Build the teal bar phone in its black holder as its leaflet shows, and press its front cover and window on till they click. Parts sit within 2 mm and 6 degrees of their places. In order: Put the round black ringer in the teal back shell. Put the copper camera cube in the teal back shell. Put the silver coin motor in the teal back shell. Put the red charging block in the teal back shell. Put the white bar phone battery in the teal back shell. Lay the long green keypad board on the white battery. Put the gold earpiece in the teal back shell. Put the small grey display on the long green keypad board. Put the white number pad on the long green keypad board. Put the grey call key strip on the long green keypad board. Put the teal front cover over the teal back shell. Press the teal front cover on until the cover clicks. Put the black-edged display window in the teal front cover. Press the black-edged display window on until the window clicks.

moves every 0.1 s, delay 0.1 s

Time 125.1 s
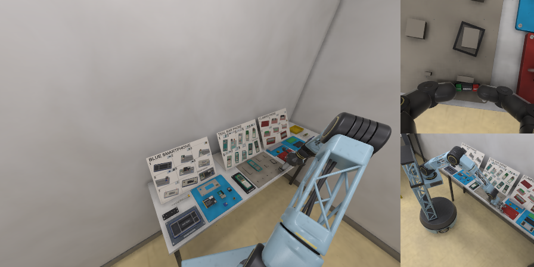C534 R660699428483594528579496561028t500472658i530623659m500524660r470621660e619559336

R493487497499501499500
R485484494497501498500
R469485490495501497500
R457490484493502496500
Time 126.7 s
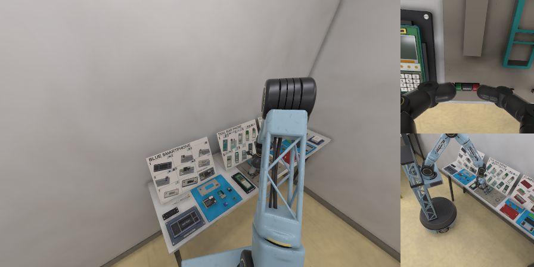C534 R594692401509599493584497554028t500472658i530620661m500524660r470620661e555532341

R454504483491501495500
R460504485492501496500
R473505490494501497500
R482507494496501498500
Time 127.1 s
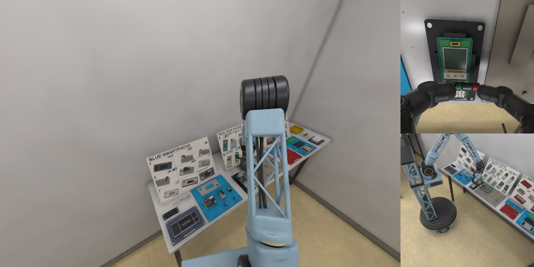C534 R578693395515597483585496553028t500472658i530620661m500524660r470620661e541533342

R492508497
R498507499
R500505500
R500503500
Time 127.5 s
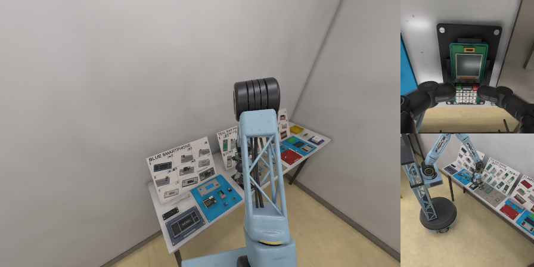C534 R576696394516597481585497552028t500472658i530620661m500524660r470620661e539534344

R500502500
R500502500
hold
hold
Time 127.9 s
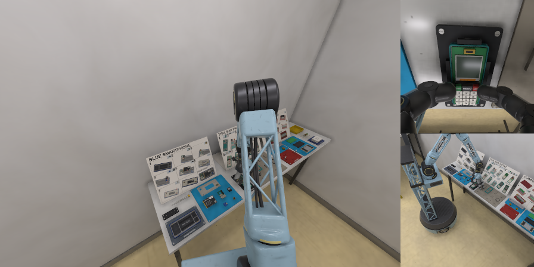C534 R576697394515597481585497552028t500472658i530620661m500524660r470620661e540535345

hold
R500500500499499499500
R500501500497499498500
R500502500
R500503500
